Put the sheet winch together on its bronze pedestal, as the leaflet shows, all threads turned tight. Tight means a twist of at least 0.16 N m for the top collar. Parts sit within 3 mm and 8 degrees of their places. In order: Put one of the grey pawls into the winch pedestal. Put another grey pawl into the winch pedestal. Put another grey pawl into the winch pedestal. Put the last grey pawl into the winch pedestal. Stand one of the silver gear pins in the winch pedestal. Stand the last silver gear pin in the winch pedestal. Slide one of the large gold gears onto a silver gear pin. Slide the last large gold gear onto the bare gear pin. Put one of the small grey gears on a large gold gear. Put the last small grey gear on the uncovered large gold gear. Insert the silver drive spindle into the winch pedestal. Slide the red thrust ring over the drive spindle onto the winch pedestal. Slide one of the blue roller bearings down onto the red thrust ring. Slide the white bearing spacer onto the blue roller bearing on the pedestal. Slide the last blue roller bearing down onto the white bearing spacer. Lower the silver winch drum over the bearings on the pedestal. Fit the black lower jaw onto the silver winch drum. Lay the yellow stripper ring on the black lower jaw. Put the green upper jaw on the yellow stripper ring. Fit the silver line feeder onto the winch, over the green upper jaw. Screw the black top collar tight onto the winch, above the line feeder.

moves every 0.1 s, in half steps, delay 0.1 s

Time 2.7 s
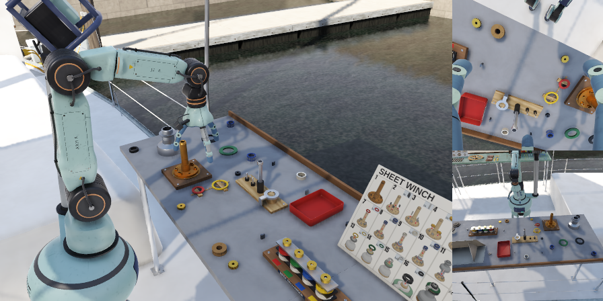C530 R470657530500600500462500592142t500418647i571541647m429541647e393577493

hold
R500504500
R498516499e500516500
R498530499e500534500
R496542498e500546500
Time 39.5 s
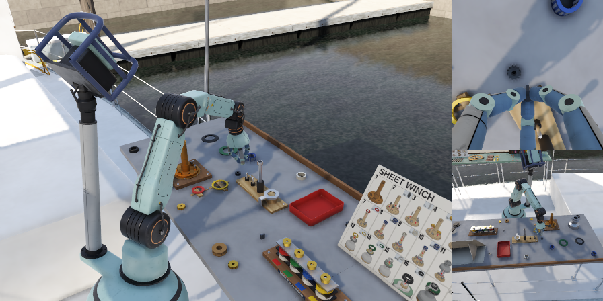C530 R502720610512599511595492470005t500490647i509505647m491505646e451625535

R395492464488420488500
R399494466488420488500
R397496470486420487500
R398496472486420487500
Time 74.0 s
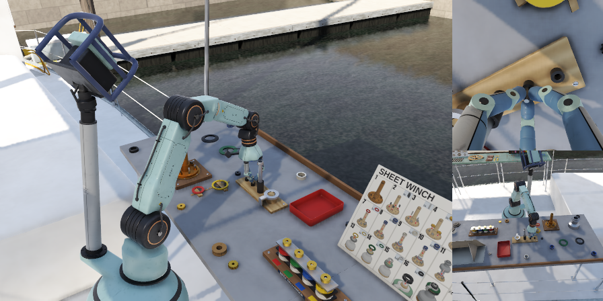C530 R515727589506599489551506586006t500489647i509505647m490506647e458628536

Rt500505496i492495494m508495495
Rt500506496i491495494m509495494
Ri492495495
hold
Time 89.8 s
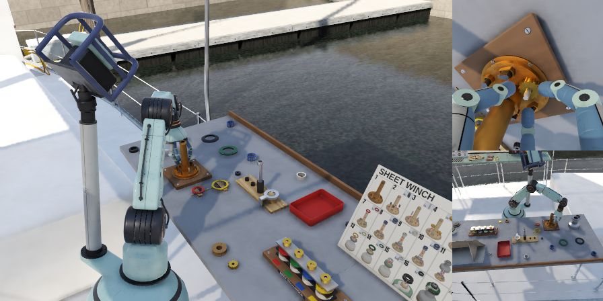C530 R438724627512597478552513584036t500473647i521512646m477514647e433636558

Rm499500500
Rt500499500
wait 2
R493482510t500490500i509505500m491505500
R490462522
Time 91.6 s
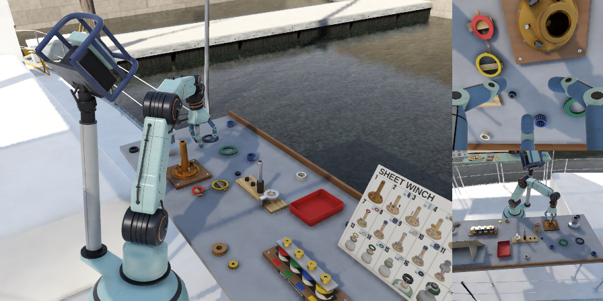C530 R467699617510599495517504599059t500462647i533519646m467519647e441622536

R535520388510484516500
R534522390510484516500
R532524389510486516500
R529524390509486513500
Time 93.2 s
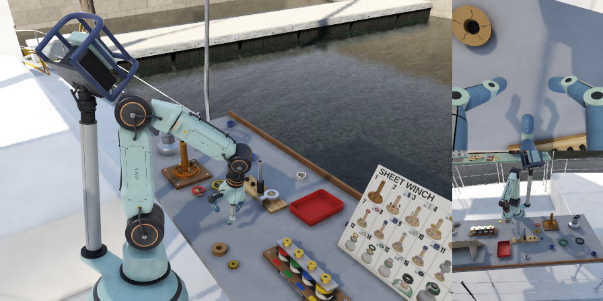C530 R489720519481597517490481598059t500462647i533519646m467519647e427612509

R510530388485506489500
R507530391484508486500
R503526400483512485500
R502524415483512485500
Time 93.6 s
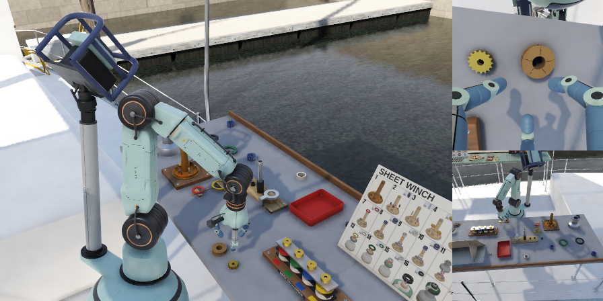C530 R491726494489599511494489599059t500462647i533519646m467519647e431612510

R501518436484510486500
R500512458487508490500
R500506480
R501502494
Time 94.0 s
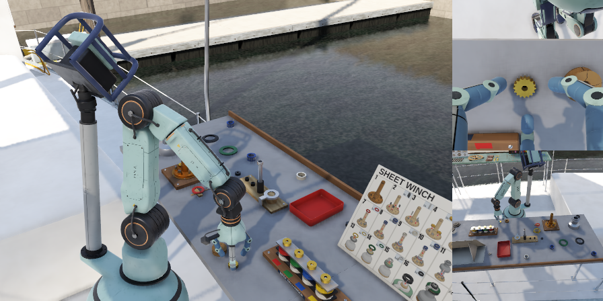C530 R491730480500600501502499600059t500462647i533519646m467519647e431612511

hold
hold
R500510504t500506500i496498500m505498500
R499520506
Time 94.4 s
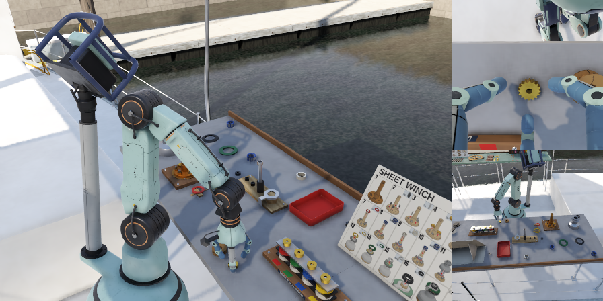C530 R491731479500600500502500600059t500462647i533519646m467519647e431612510

R499522502t500505500i496498500m504497500
R500518500t500502499m502498499
R500510500t500506498i493496498m507496498
Rt500503499i498499499m503499499
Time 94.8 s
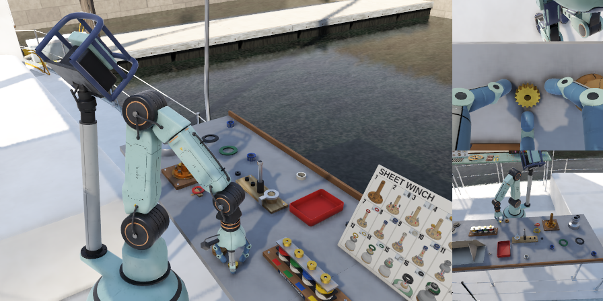C530 R491735479500600500502500600048t500469646i528516646m472516646e434613509

Rt500506499i493496498m507496498
Rt500497501i502501501m498501501
Rt500502501i498499501m501499501
R500502500t500502501m501499501
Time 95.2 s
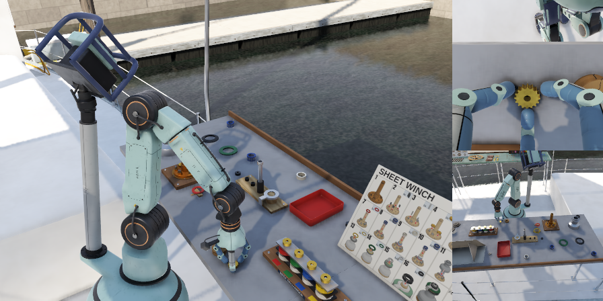C530 R491735479500600500502500600040t500472646i524514646m476514645e435613509

R499504502i497498501m503498501
Rt500504500i497498500m503498500
Rt500505500i496498500m504498500
Rt500505500i496498500m504498500
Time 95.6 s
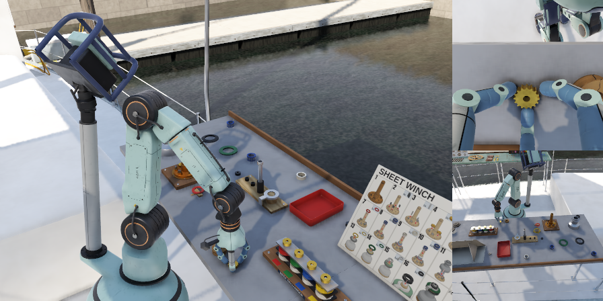C530 R491735480500600500502500600034t500476647i523513646m479512646e435613509

Rt500499500i496498500m499500500
Rt500499500i496498500m499500500
Rt500504498i497498498m505497498
Rt500510497i492496496m511494496
Rt500514495i487493494m516491493
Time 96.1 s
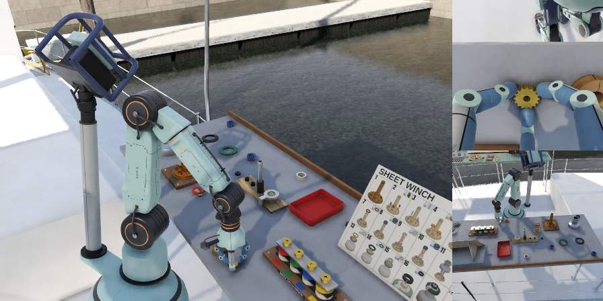C530 R491736480500600500502500600030t500477646i519511646m480512646e435613509

R500498500i487493494m516490493
R497482505502498501500
R497466516501496503500m515490492
R495466540503492508500i487493494
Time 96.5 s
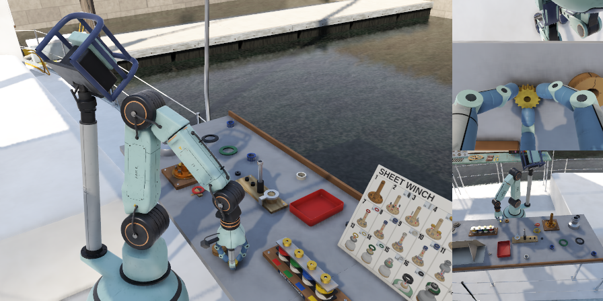C530 R490733480500600501501499600027t500479646i518510646m481512647e433613510

R494472565507488512500
R490478588513484515500
R487480604515482516500
R483482611515482516500
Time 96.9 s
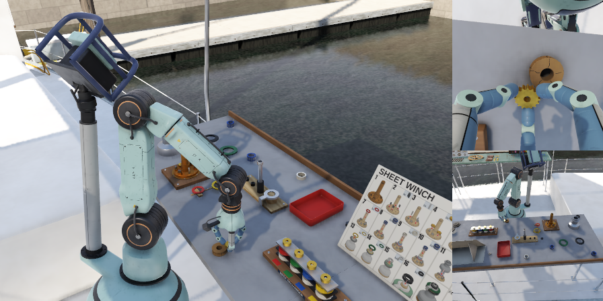C530 R488727496490599506492493599027t500478646i518510646m481512646e427612510

R479484612514482513500
R475486610515484511500
R473486609514486509500
R468490611511486505500
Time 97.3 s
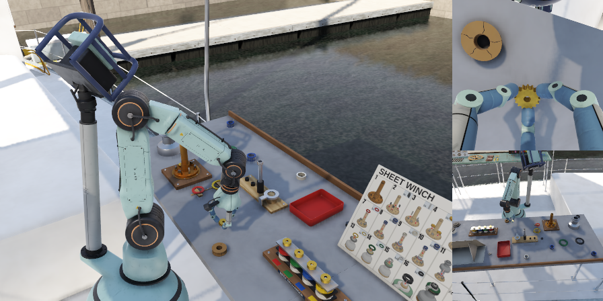C530 R484724521480597512480484597027t500478646i518510646m481512646e425612508

R461494612510488502500
R456496608508490497500
R455496607509492495500
R454494604509492495500
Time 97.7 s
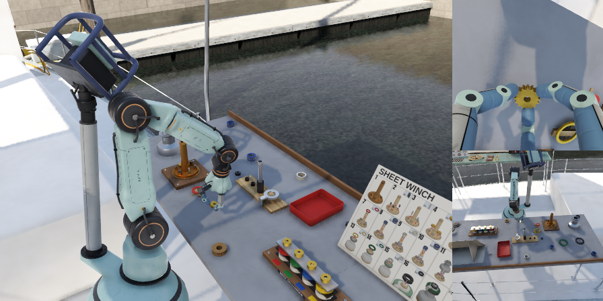C530 R475722544479597515471480594027t500478646i518510646m481512646e424611504

R452494608507492494500
R452496608507492494500m514489492
R453496606506492496500
R452496608506492496500
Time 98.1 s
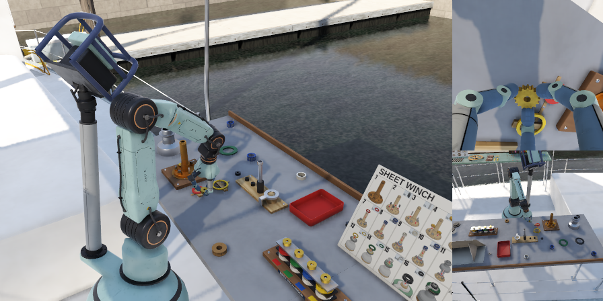C530 R465721567483597517464478591027t500478646i518510646m480511646e428611502

R452496608507492494500
R452494608507492494500
R454494604507492494500
R458496595506492496500
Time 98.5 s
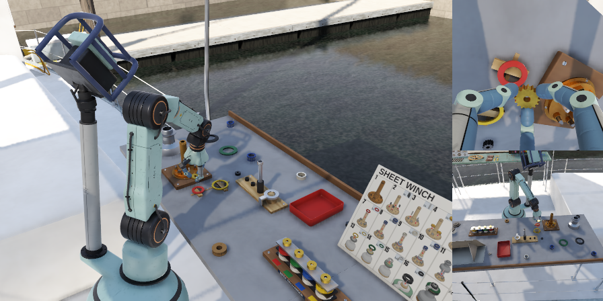C530 R455720591486597519458477588027t500478646i517511646m480511646e435613509

R465496581506494496500
R473498558505496498500
R482498538
R492498518503498499500
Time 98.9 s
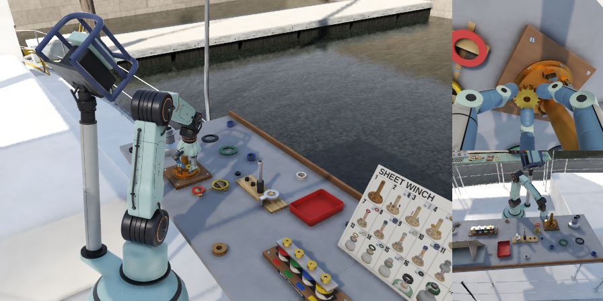C530 R449720605488597521454476585027t500478646i517511646m480511646e438615519

R497500505
Ri489492494m516491492
R500500500
hold
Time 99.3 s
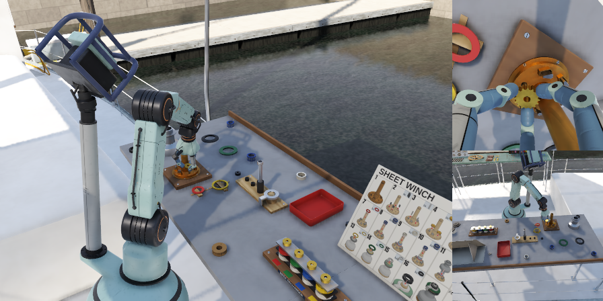C530 R448720608488597522453475585027t500478646i518510646m480511646e438615520

hold
hold
R501502503
R502504505
R501506507i488494495m515489492
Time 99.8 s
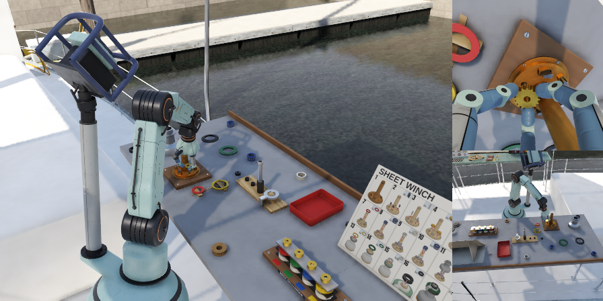C530 R448720608488597522453475585027t500478646i518510646m481512646e438615520

R501506507
R502506505
R502506505
R502506505
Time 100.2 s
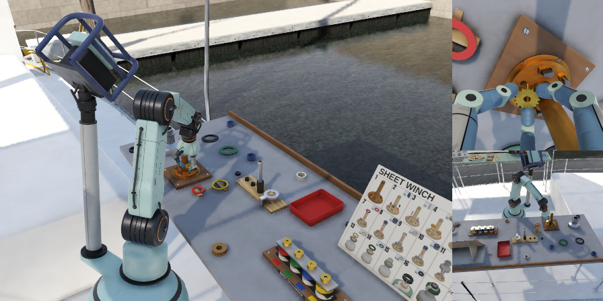C530 R448721609488597522453475585027t500478646i518510646m480511646e438616522

R502506505
R501506503
R497506501
R498506499
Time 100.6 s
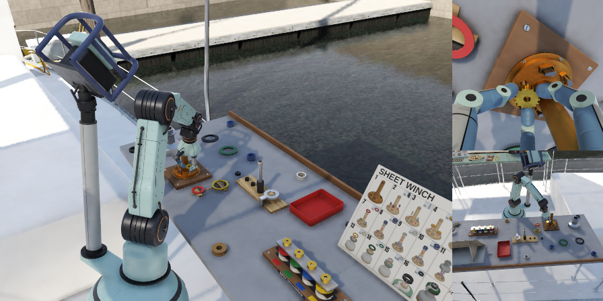C530 R448723610488597522453475585027t500478646i518510646m480511646e439617523

R498506499
hold
hold
hold
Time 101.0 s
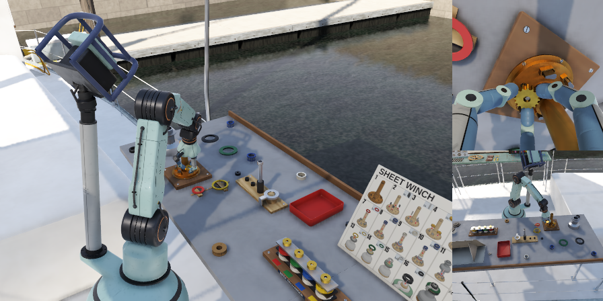C530 R448724610488597522453475585027t500478646i518510646m480511646e439617524

Rt500506498i494496498m508495497
Rt500499500i499500500m501500500
Rt500498500i502501500m498501500
Rt500496500i503502500m497502500
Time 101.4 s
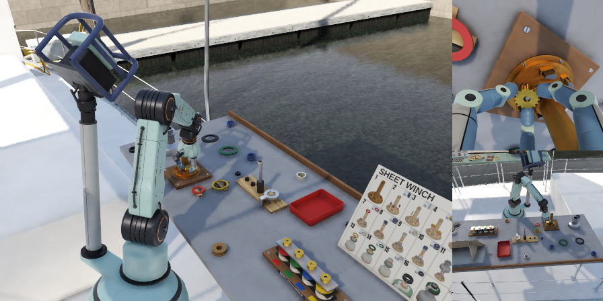C530 R448724610488597522453475585030t500477647i519511646m479512647e439617524

Rt500496500i504502500m496502500
Rm497501500
Rt500498500i503502500m499501500
hold
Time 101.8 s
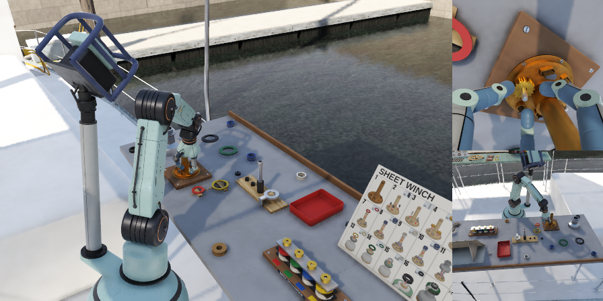C530 R448724610488597522453475585039t500472647i523513646m476514647e439617524

hold
hold
R504484491t500495500i505503500m495503500
R513468482500498500500
R527470480499494497500t500496500
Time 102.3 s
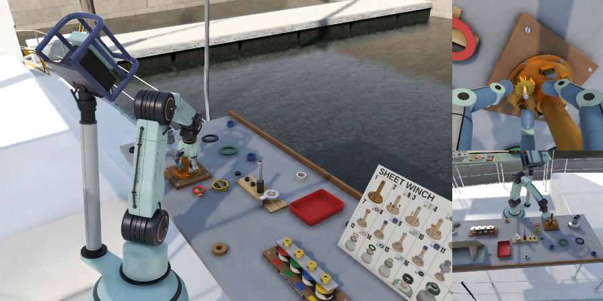C530 R449721609488597522453475584045t500469647i526515646m474515647e439616523

R544486485498488495500
R567504498495476491500
R586518514493466488500
R600526522489462486500
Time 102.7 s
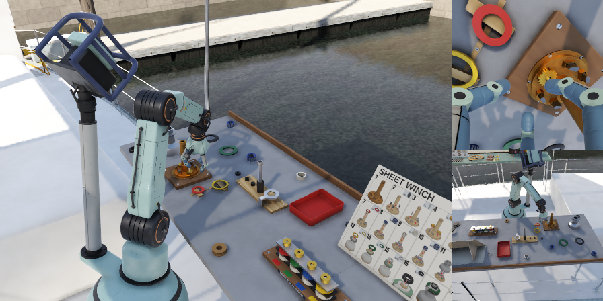C530 R458719606489598519443478580051t500467647i529517646m471517647e440616521

R604528522489460486500
R607528521489456486500
R604528522489456486500
R592526521490462489500
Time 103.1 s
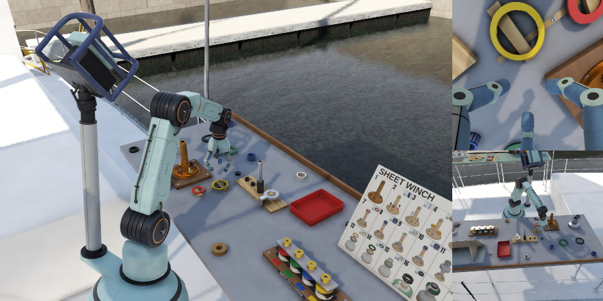C530 R484726611495600507418492556051t500467647i529517646m471517647e448624535

R576522516491470491500
R554514512494478493500
R538510509496484494500
R518504504
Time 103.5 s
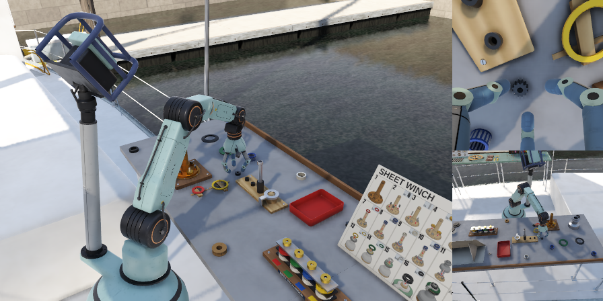C530 R498730614499600501408498539051t500467647i529517646m471517647e456632544

hold
R500500500
hold
R500502500t500506500i496498500m505497500
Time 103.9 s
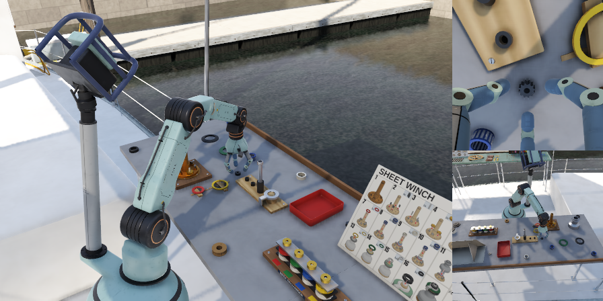C530 R500730614500600500407500536051t500467647i529517646m471517647e457634546

R499512502
R499524502i496498500m505497500
R499528502t500503499i498498499m503498499
R499522502t500507498i493495498m508495497
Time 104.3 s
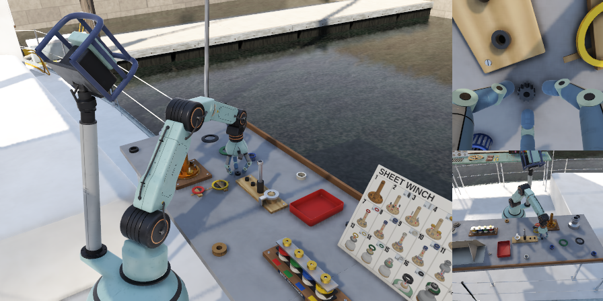C530 R500734614500600500407500536040t500472647i525515646m476514647e458634546

R500512500t500501500i499499500m501500500
Rt500498501
R500500500m497502501
hold
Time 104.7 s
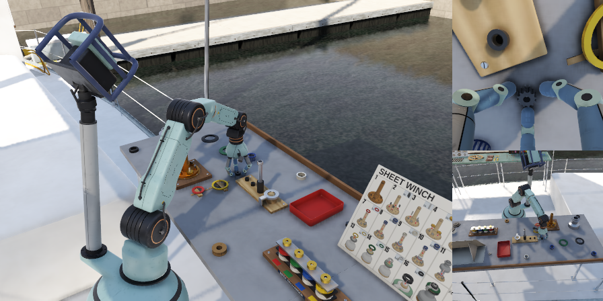C530 R500736614500600500407500536037t500474647i523513646m478513646e458635547

Rt500505500i497498501m504497500
Rm504497500
Rt500506500i496498500
Rt500505500i495497500m504498500
Rt500505500i495497500m504498500
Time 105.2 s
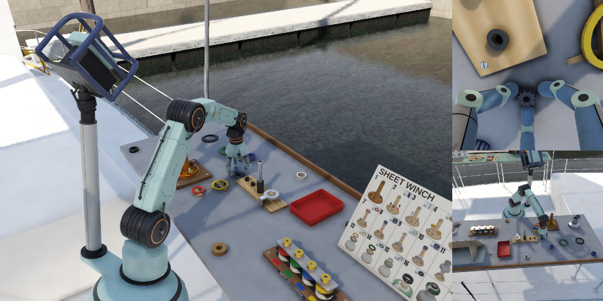C530 R500736614500600500407500536029t500479647i520511647m481511646e458635547

Rt500505500i495497500m504498500
Rt500500499i495497500m499500500
Rt500504498i494497497m505497497
Rt500508496i490494494m511494494
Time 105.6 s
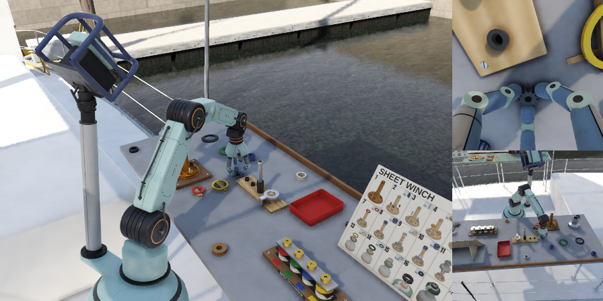C530 R500736614500600500407500536022t500482647i517509648m483510647e458635547

Rt500512495i487493492m515491492
hold
hold
R498480499
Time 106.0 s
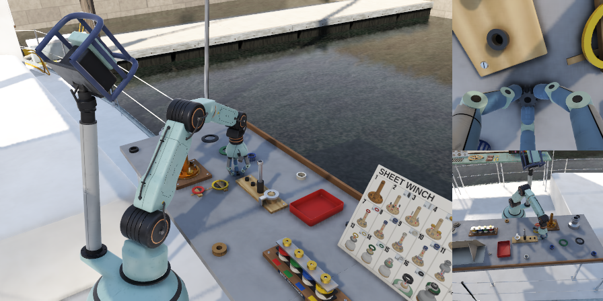C530 R500736614500600500407500536019t500483646i515508646m484509646e458635547

R490458498502502501500
R469442495505512503500
R449436492506520505500
R429436487507526508500
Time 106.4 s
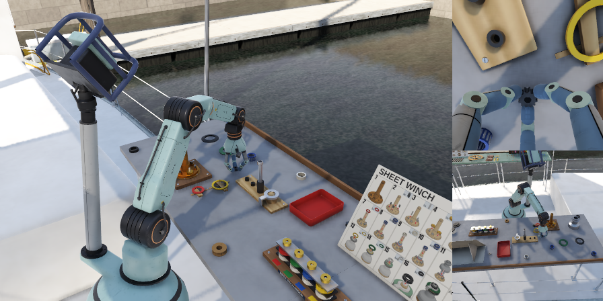C530 R497728614499600502408499540019t500483646i515508646m484510646e456631544

R415442484507532508500
R404456484509538509500
R398474483510540511500
R396496482508540515500
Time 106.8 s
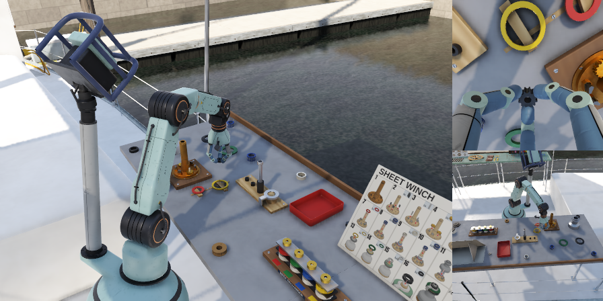C530 R479716611496599509420491560019t500483646i515508646m484510646e446622532

R398512483508540515500
R410518485508534515500
R424518487507528512500
R445516490505520509500
